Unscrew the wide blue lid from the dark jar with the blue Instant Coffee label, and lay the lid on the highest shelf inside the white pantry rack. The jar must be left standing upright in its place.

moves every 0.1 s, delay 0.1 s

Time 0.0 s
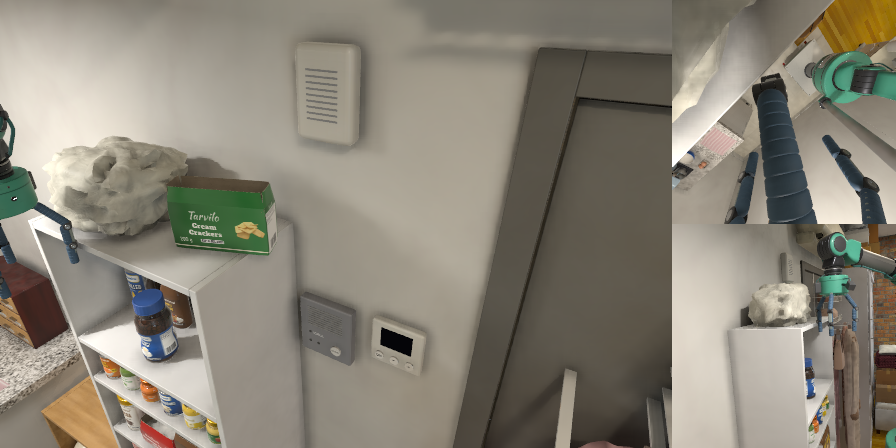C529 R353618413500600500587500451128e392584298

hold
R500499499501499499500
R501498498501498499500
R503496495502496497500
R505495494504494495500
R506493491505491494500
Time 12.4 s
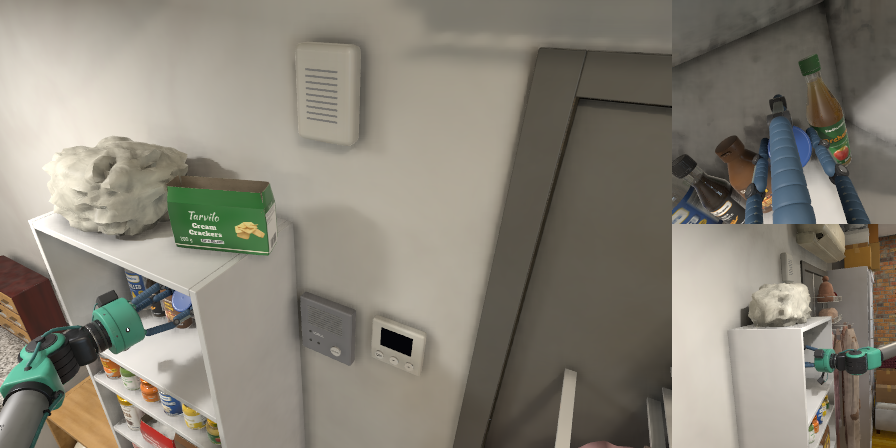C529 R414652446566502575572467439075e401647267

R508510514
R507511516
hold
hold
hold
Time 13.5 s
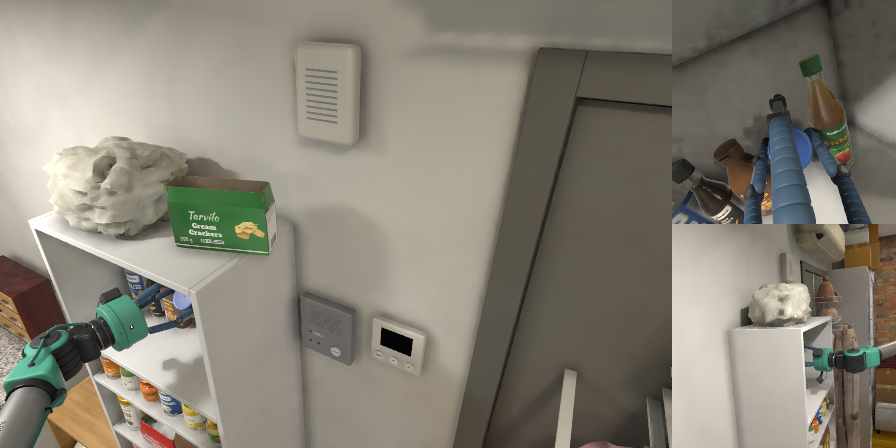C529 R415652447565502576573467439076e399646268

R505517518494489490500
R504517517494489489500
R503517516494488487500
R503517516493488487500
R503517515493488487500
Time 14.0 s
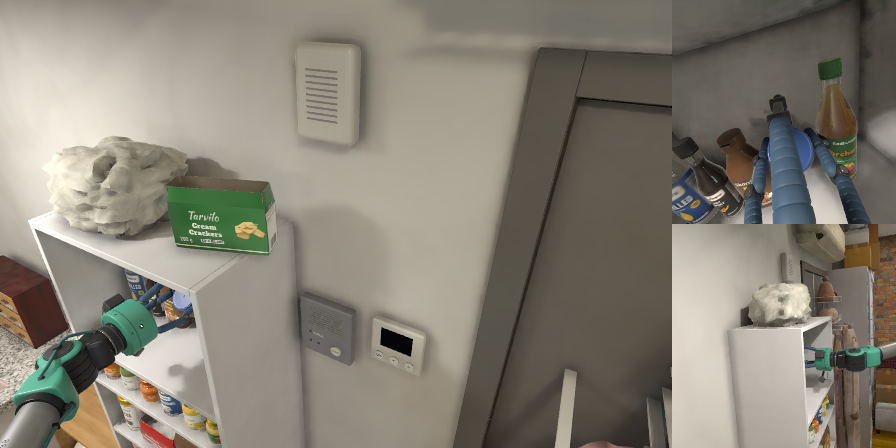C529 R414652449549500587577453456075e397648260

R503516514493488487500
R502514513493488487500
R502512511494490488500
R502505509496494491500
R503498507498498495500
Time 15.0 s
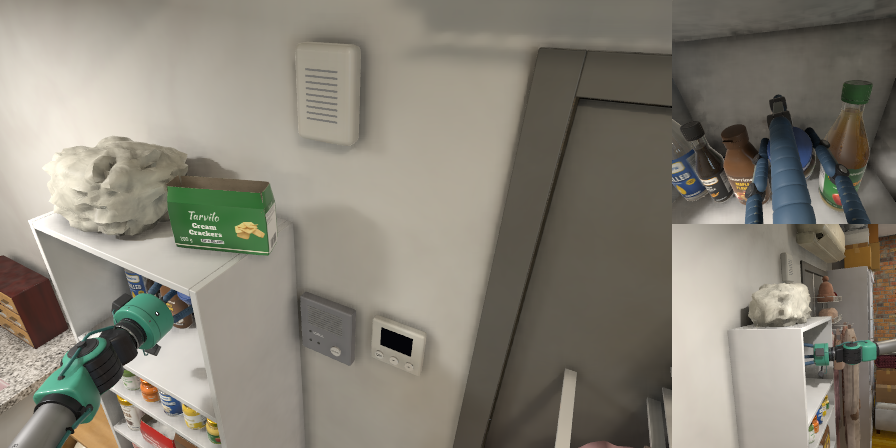C529 R415648453535502594576440473075e391647256

R507493507504509505500
R504492504501507504500
R501490498498505504500
R496491490493503506500
R491495483489501507500
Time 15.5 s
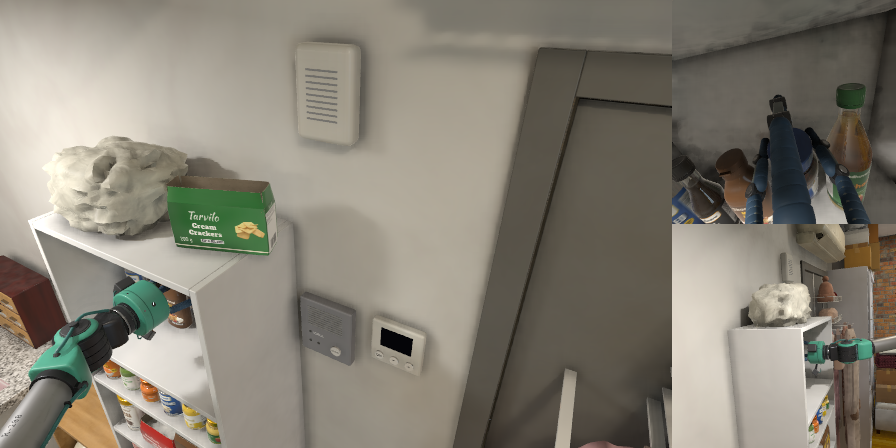C529 R417645456549504587576449460075e394644264

R487498477486500508500
R484500475485500508500
R478501478487500507500
R474501482490500506500
R470501488494500504500
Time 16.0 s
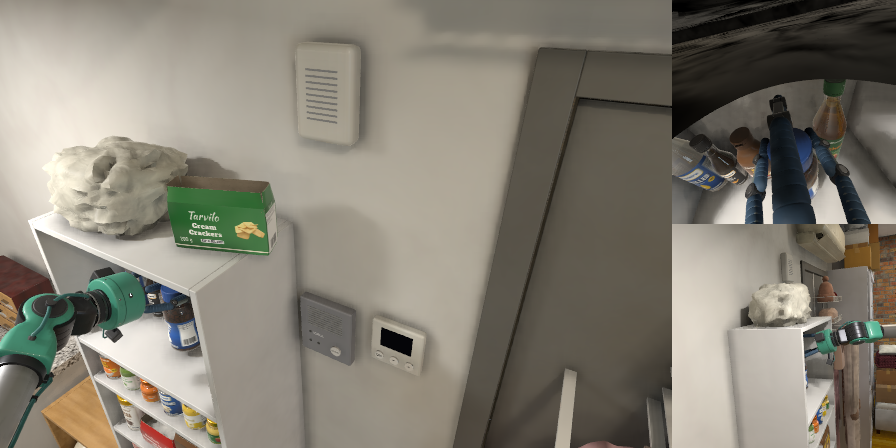C529 R411644446548528583582452469075e399642260

R468501493
R476505496499499501500
R487510499
R496513500
R500514502
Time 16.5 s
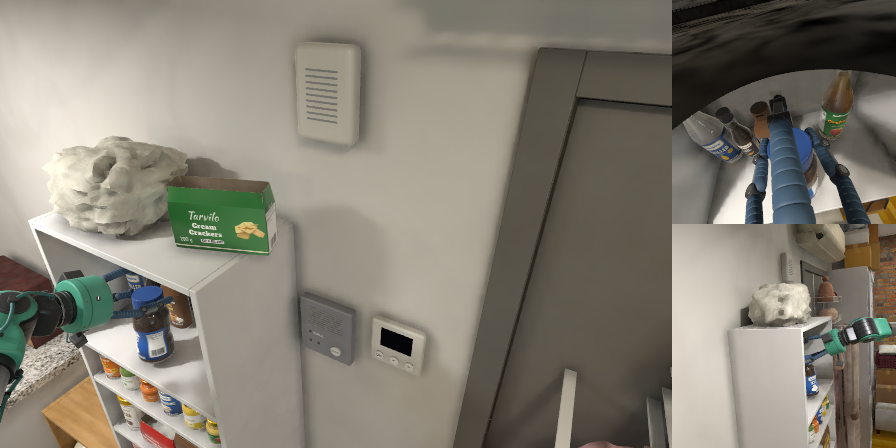C529 R396647441546537581584453473075e405642262

R501512502
R501515504
hold
hold
R501515506
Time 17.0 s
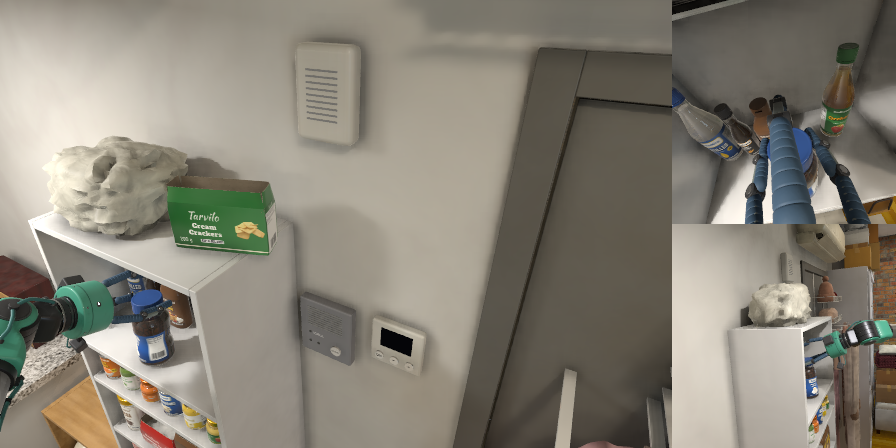C529 R396649440545536581585455473075e405642261

hold
hold
R500515506499497499500
R499515506499494499500
R499515505499490499500
R497515504499486499500
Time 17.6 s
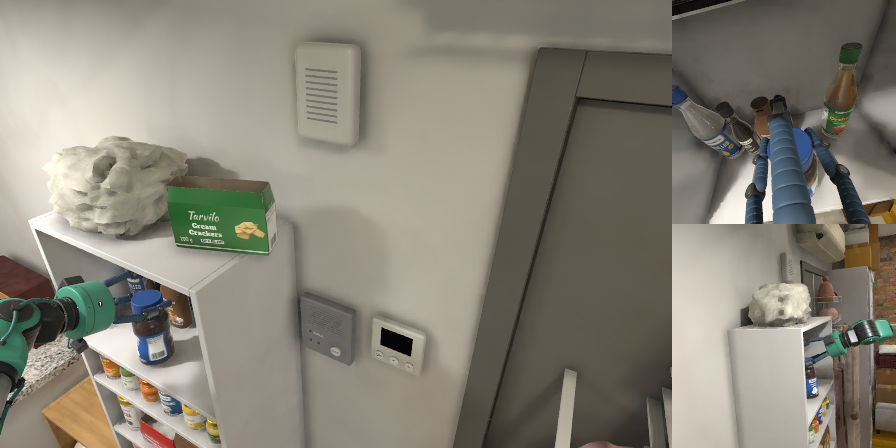C529 R396649440542536583586455477075e405643260

R497516503500484499500
R497515504500484498500
R498515505499486498500
R499515506499487498500
R499514506500488499500
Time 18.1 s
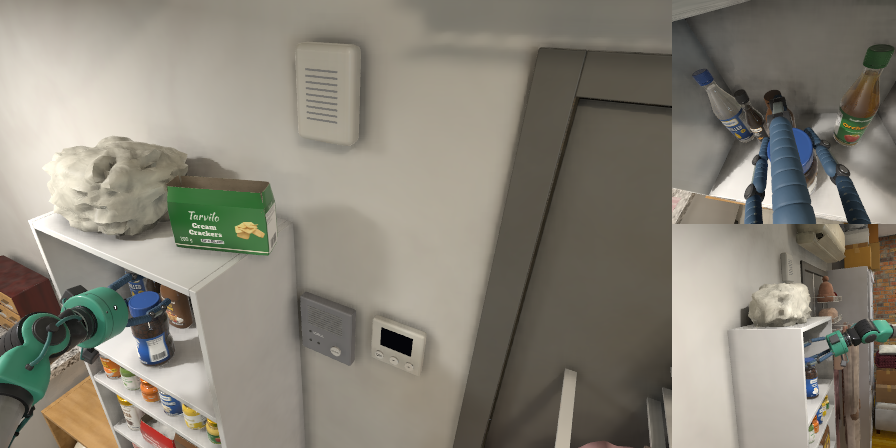C529 R394649439519536592589454500075e399646248

R499513505500489499500
R500513506500489499500
R500513506500489499500
R500512506500490499500
R500512506500489499500
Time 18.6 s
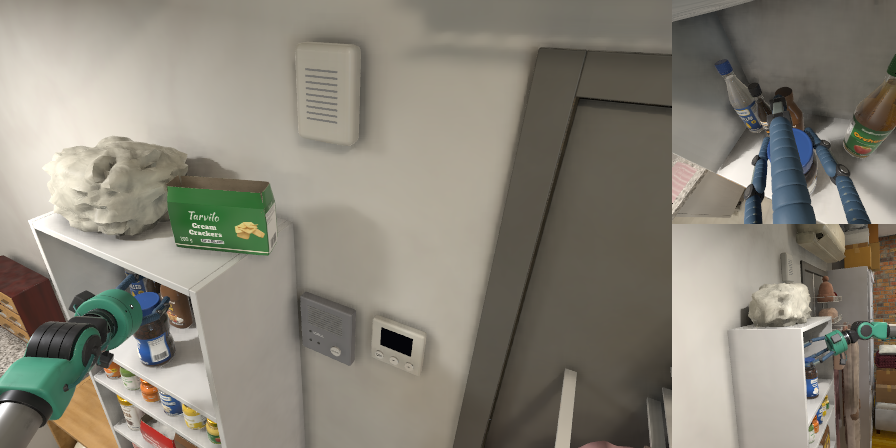C529 R392649439501535594587454516075e387647245

R499511505500487499500
R498511505501487499500
R497507504501488500500
R497503504500490500500
R497499503500493500500
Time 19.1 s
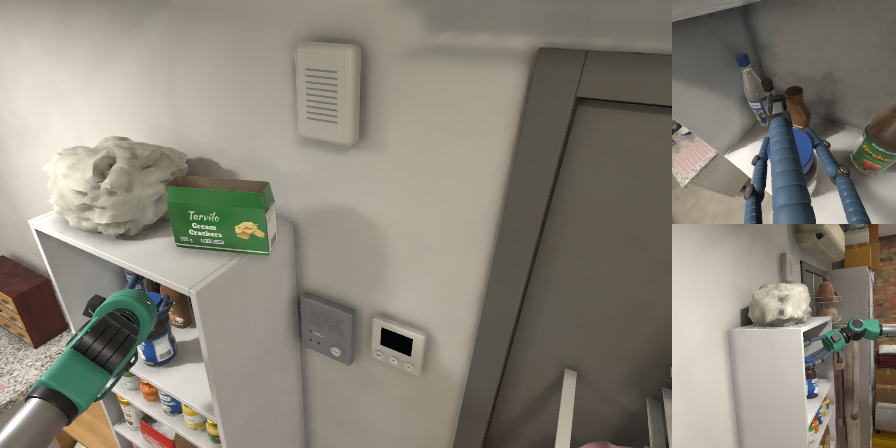C529 R392649439481534592581453534075e376646249

R497496500501497500510
R498496499501499500509
R500496499500500500500
hold
hold
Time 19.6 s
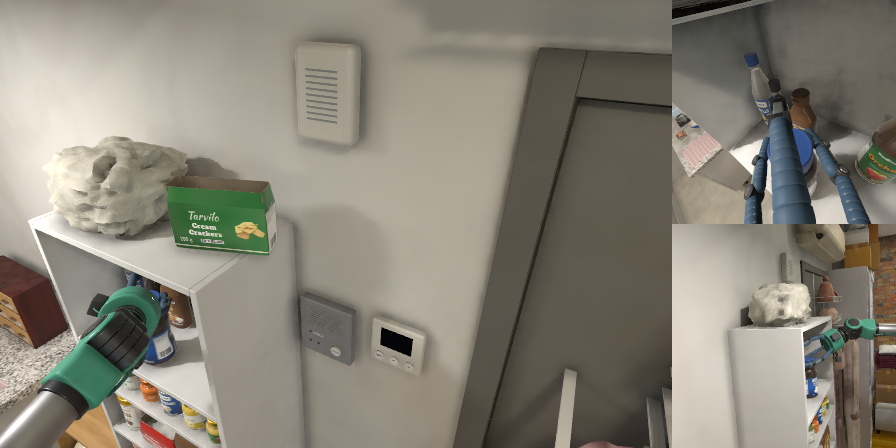C529 R391648439473534590578453541075e375645252

R500501499
hold
hold
hold
hold
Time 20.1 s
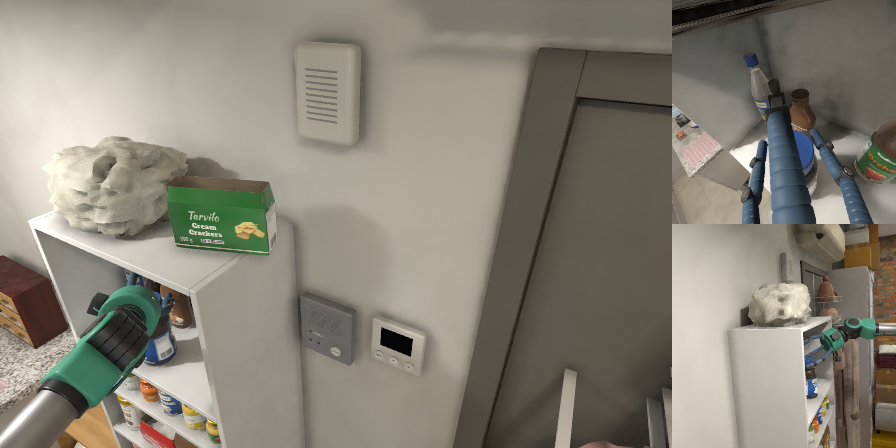C529 R391648439474534590578453541087e375645252

hold
hold
R500501500
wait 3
R501500499500503500500
R503499498500507500500
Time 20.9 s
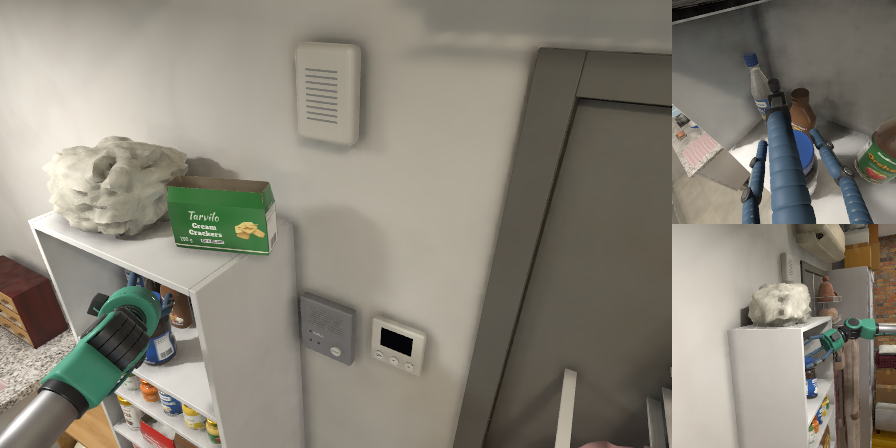C529 R391648439474534590578453540087e375645252

R503497496500510500500
R503498497500512500500
R503499498500513500500
R503499498500512500500
R502499498500511500500
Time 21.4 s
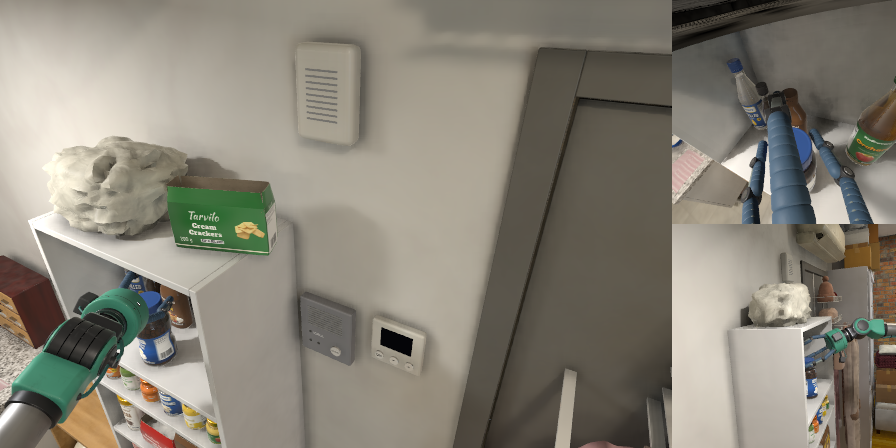C529 R392647438493534594585453523087e382647245

R501500500500511500500
R501500500499511500500
R502499500500511500500
R503499500500512500500
R502500500500513500500
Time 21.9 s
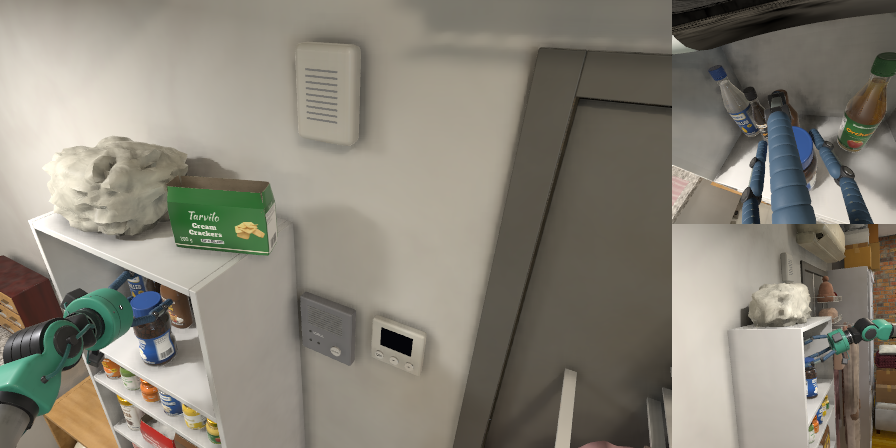C529 R393647438510534593588453508087e394647244

R502500500500514500500
R503499499500517500500
R504499500500521500500
R504500500500524500500
R503500499500526499500
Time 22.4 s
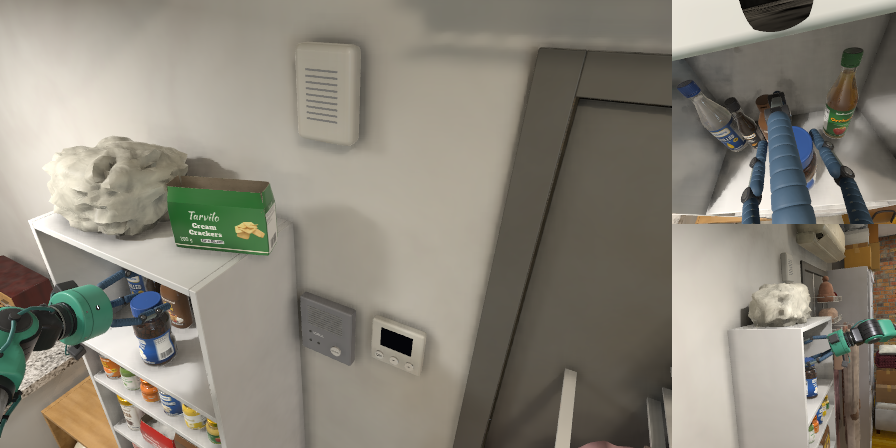C529 R394647437537535586586453481087e407644254

R503499498500526499500
R503500499500526500500
R503501498500526500500
R502502498500525500500
R501502498500521499473
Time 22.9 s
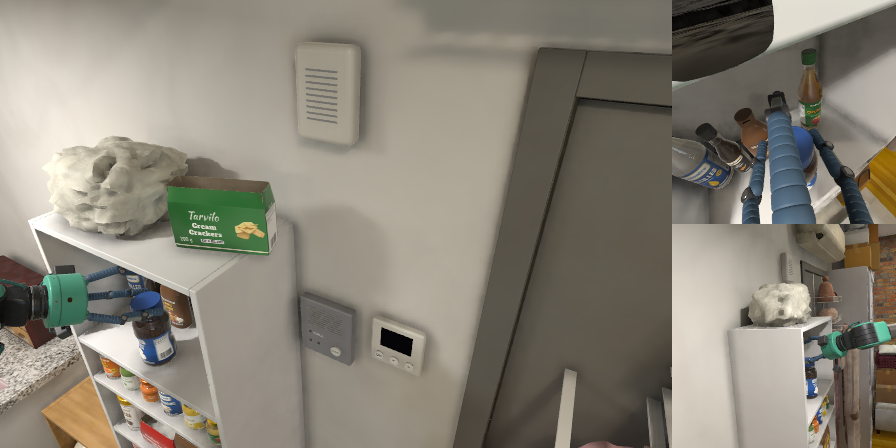C529 R396647436575534557566454441087e403637280

R501501498499515500500
R501501499499510500500
hold
hold
hold
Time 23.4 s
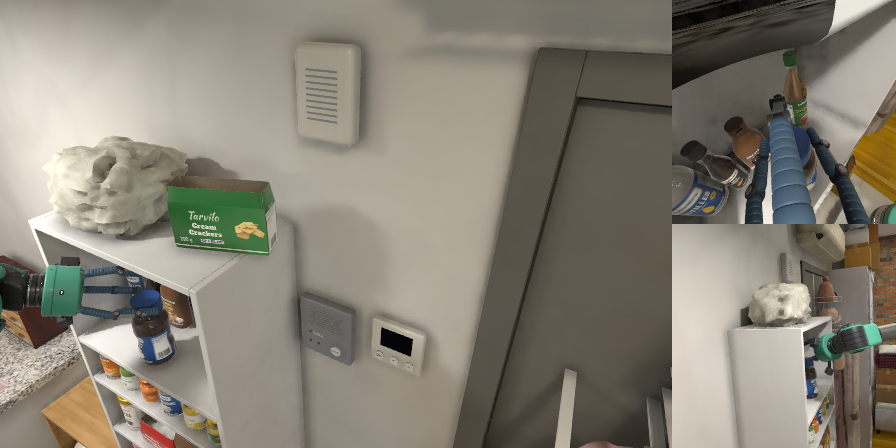C529 R396647435585534541553453429075e395635294

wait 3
R501504501
R502507502
R502512503500498500500
R501517505499495500500
R500518507499487499500
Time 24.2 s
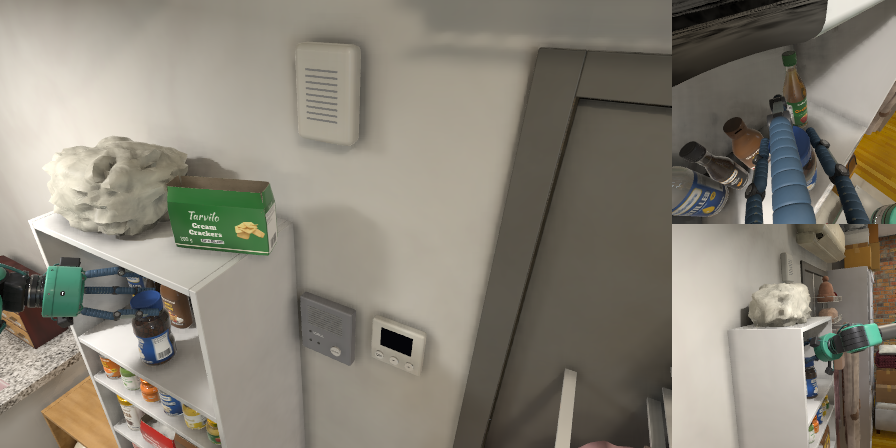C529 R397647435584534542553454429075e396635293

R500519509498480499500
R500519509498476499500
R499519510497474499500
R498520510497473499500
R498520509497473498500
